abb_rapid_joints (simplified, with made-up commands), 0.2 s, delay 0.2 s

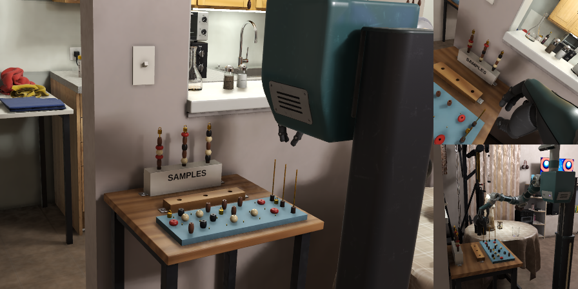R joints 1 54 -2 114 55 -58 14, 504 -281 203, 10 17 -98, 98 17 13, 19, tips 15 30 124, 24 64 126, 6 63 125, -10 40 66, -22 39 60. Torso joints 837. Base. Camera -636 640 574, 83 -49 -26, -50 -86 5
MoveAbsJ [1.5,53.9,-2.2,113.8,55.2,-58.3,13.5], v10, fine, tool0;
g_MoveTo 18.7;
Set_thumb [15.2,29.9,124.4];
Set_index [23.6,63.8,125.6];
Set_middle [6.0,63.4,125.5];
Set_ring [-10.1,40.3,66.1];
Set_little [-21.6,39.2,59.7];
Set_torso [836.7];
Set_base [0.0,0.0,0.0];

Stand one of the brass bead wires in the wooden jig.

MoveAbsJ [0.9,54.2,-1.7,113.8,55.7,-59.3,14.2], v20, fine, tool0;
g_MoveTo 18.1;
Set_thumb [15.3,30.0,124.4];
Set_index [23.7,64.0,125.6];
Set_middle [6.0,63.5,125.5];
Set_ring [-10.2,40.7,66.1];
Set_little [-20.9,39.2,59.1];
Set_base [0.0,-0.1,0.0];
